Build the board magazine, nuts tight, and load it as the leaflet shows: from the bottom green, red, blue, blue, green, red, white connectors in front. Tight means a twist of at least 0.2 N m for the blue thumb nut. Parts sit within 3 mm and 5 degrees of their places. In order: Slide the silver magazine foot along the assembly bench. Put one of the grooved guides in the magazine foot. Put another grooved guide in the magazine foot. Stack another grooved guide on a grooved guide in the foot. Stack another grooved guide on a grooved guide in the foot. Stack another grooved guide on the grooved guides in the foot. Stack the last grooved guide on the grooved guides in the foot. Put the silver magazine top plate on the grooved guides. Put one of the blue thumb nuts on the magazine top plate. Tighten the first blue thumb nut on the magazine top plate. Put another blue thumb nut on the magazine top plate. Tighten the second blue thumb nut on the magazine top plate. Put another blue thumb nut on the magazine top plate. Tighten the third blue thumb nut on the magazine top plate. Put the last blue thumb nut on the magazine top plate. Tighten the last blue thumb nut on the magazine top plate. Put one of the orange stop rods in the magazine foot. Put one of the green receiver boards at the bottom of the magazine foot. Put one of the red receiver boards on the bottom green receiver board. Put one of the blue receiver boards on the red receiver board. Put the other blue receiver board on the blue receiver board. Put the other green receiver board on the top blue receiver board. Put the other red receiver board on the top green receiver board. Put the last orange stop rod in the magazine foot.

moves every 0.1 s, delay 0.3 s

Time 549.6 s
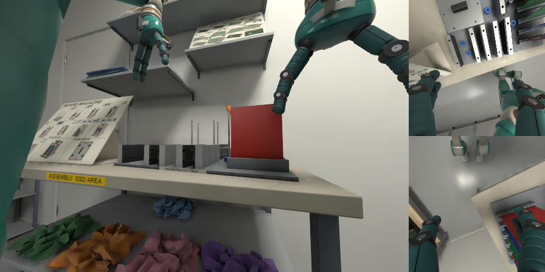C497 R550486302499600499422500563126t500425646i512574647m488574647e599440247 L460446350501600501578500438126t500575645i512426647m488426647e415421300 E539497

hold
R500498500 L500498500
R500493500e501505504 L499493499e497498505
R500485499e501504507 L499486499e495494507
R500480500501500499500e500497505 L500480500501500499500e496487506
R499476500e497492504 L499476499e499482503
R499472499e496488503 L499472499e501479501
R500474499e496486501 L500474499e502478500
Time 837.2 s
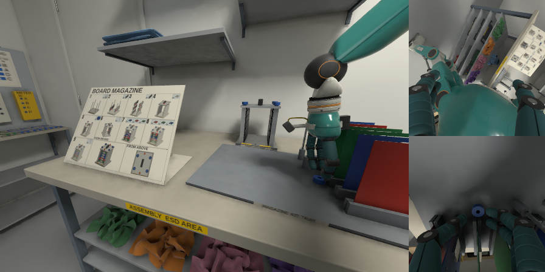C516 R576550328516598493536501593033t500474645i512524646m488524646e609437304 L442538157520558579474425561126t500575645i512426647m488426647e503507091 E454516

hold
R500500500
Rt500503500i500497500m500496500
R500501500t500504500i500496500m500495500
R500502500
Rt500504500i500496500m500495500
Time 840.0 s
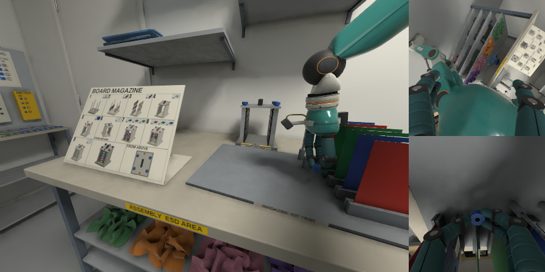C516 R571539330516599495527500596016t500482645i512515646m488515646e611435300 L442539158520558579474425561126t500575645i512426647m488426647e503507091 E454516

R470457512499476500500
R470457513500475500500
R473458514500473500500i500487495
R482459518500469499500
R495463522500466499500
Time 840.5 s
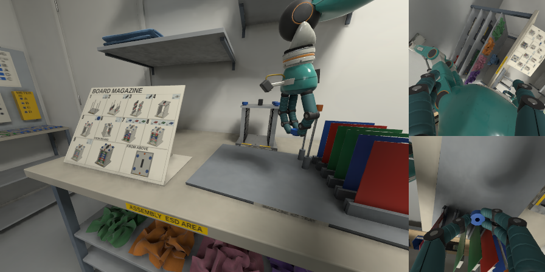C516 R555516337517598502484501599015t500482645i512515646m488515646e610439304 L442539157520558579474425561126t500575645i512426647m488426647e503507091 E454516

R514472526500465500500
R531481530500466500500e512487476
R541488530500470499500
R545492530500472499500
R546493529501474500500
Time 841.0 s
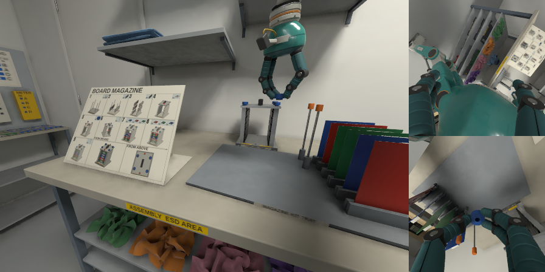C516 R555499349513598511434501575015t500482645i512515646m488515646e612438302 L442538157520558579474425561126t500575645i512426647m488426647e503507091 E454516

R545494529501476500500
R545494529501479499500
R545495529500481499500
R543495528500486499500
R540495526501490499500
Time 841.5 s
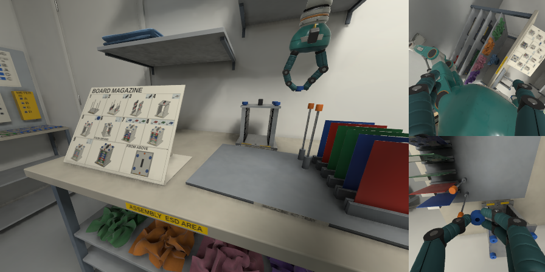C516 R579494366506598516406500534015t500482645i512515646m488515646e616436293 L442538157520558579474425561126t500575645i512426647m488426647e503507091 E454516

R532496521
R524497515
R513498508
hold
hold
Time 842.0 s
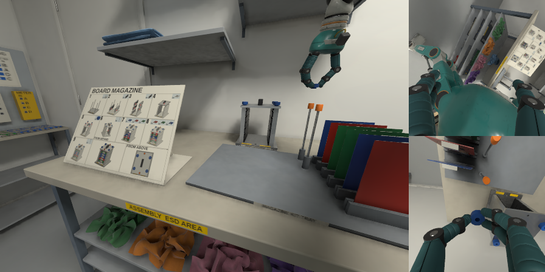C516 R600492380503598517401501516015t500482645i512515646m488515646e616439297 L442538157520558579474425561126t500575645i512426647m488426647e503507091 E454516

hold
B501499501
B508496511
B521490528
R498502504499499500500 B533485544
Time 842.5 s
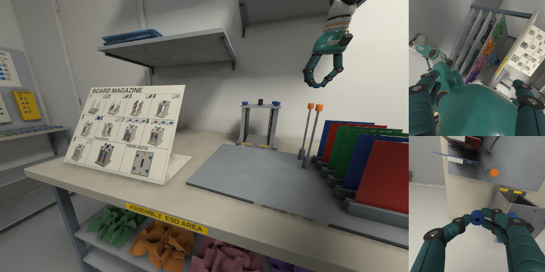C516 R602491381504598518401501516015t500482645i512515646m488515646e616439297 L442538158520558579474425561126t500575645i512426647m488426647e503507091 E454516

Rt500518493m500483493 B540482552
B540482552
B532485542
B518492525
hold
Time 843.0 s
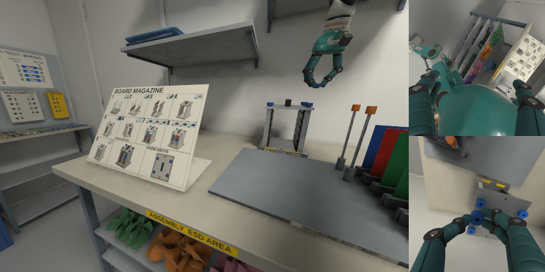C516 R601492381504598517401501515015t500482645i512515646m488515646e616439297 L442538157520558579474426562126t500575645i512426647m488426647e503507090 E454516

hold
hold
hold
hold
hold
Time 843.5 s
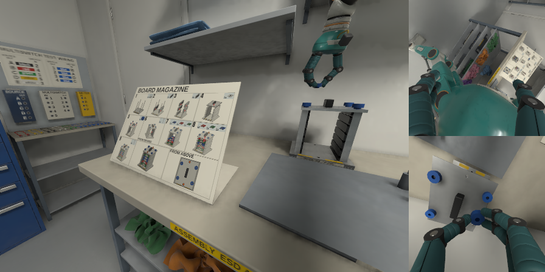C516 R602491381504598518401501515015t500482645i512515646m488515646e616439298 L442539158520558579474425561126t500575645i512426647m488426647e503507092 E454516

hold
hold
hold
hold
R504503511500497500500
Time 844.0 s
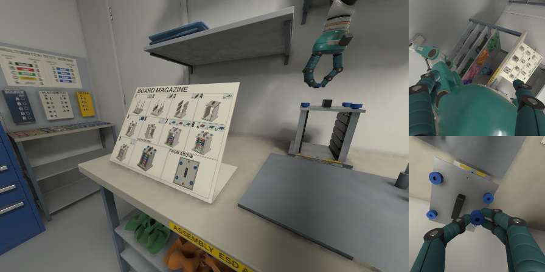C516 R602491381504598517401501515015t500482645i512515646m488515646e616439298 L442538158520558579474425561126t500575645i512426647m488426647e503507091 E454516

R508507522500494500500
R511510531500490500500
R513511536500487500500
R513512536500487500500
R511513531500488499500
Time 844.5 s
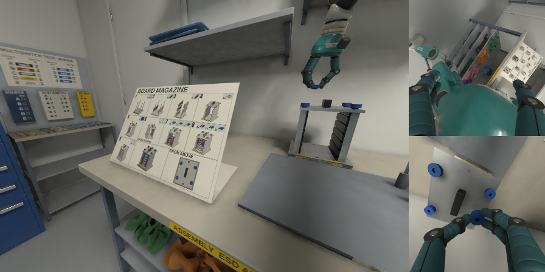C516 R604493387502598517400501509015t500482645i512515646m488515646e613443305 L442538158520558579474425561126t500575645i512426647m488426647e503507091 E454516

R507516520500491499500
R503517510500495499500
R502510503
R501503501
R501500500
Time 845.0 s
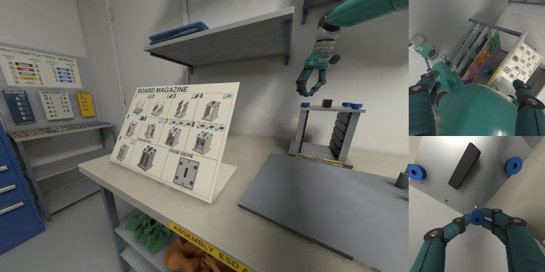C516 R609501403499599516401501488015t500482645i512515646m488515646e603454319 L442538157520558579474425561126t500575645i512426647m488426647e503507091 E454516

hold
hold
hold
hold
hold
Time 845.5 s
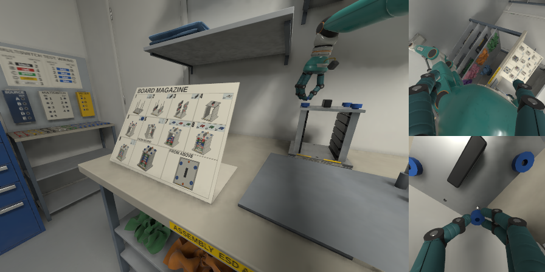C516 R609503403499599517401501487015t500482645i512515646m488515646e603454319 L442538157520558579474425561126t500575645i512426647m488426647e503507091 E454516

R500500499
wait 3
R500501500
R499503500500500501500
R499504500m500482492
R499504500
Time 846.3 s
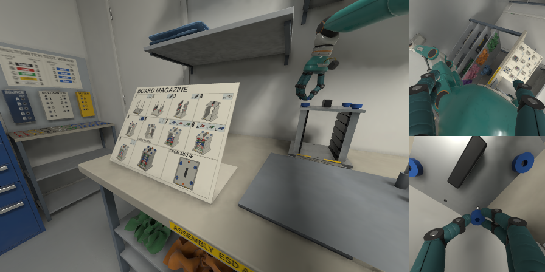C516 R609503403499599517401501487015t500482645i512515646m488515646e603454319 L442538157520558579474425561126t500575645i512426647m488426647e503507091 E454516

R500504500
R500504500
R500504500
R500505500
R500505500
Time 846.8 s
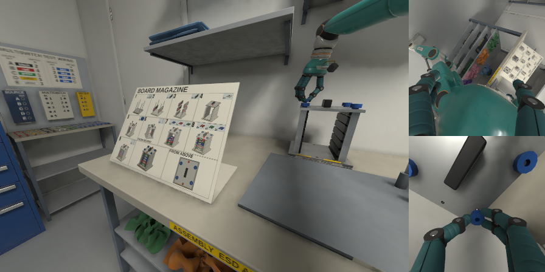C516 R609505403498599517401500487015t500482645i512515646m488515646e604454319 L442538157520558579474425561126t500575645i512426647m488426647e503507091 E454516

R500505500
R499503500
R500500500
Rt500518493i500488496
hold
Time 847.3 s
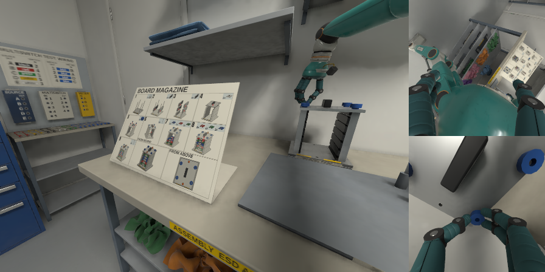C516 R609507403498599517401500487015t500482645i512514646m488515646e604454318 L442538157520558579474425561126t500575645i512426647m488426647e503507091 E454516

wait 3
R499500500500504501500
R499500500500508502500t500515494i500491497m500484493
R499500500500512503500t500513495i500493498m500486494
R499500500500517503500t500511496i500494498m500487495
R499501500499524504500t500510496i500495498m500488495
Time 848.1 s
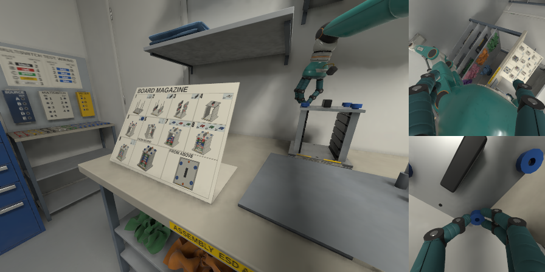C516 R609507403498599517400500492015t500482645i512514646m488514646e604454318 L442538157520558579474425561126t500575645i512426647m488426647e503507091 E454516

R500501500499532506500t500510497m500489496
R500501500499542508500t500509497i500496499
R499501500499549509500m500490496
R499501500499551510500
R499501500499552510500t500508498
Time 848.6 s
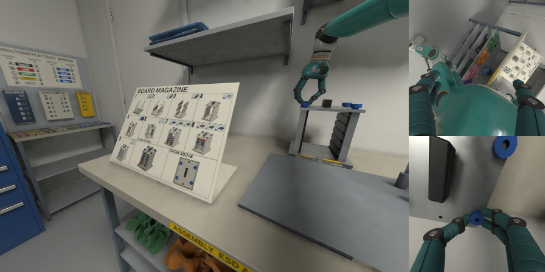C516 R609507403498599517412491546016t500482645i512515646m488515646e604454318 L442538157520558579474425561126t500575645i512426647m488426647e503507091 E454516

R499501501499553510500t500507498
R500501501499552510500i500494498
R500502501499552510500
R500502501499553510500t500506499
R500502501499553510500
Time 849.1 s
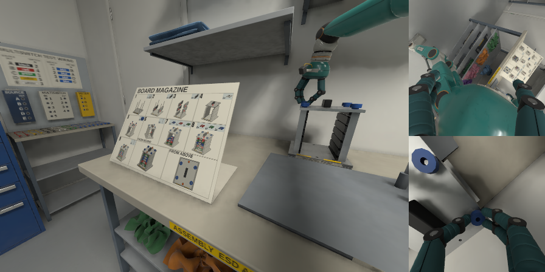C516 R609507402497599517492483598016t500482645i512516647m488516647e604454318 L442538158520558579474425561126t500575645i512426647m488426647e503507091 E454516

R500502501499553509500
R500502501499552509500
R500502500499553510500
R500502500499553510500
R500502500498553510500i500495498m500492498
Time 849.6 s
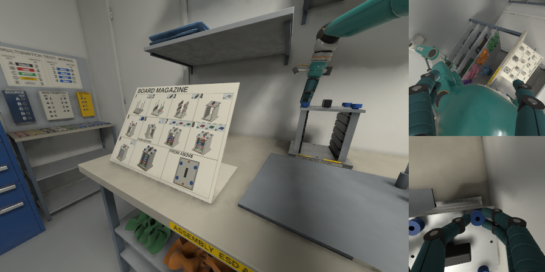C516 R609508403498598517575490565016t500482646i512516647m488515646e605454318 L442538157520558579474425561126t500575645i512426647m488426647e503507091 E454516

R500503500498553510500
R499503500499553509500t500509497i500496498
R499502500499552509500
R499503500498552510500
R499503501498553510500
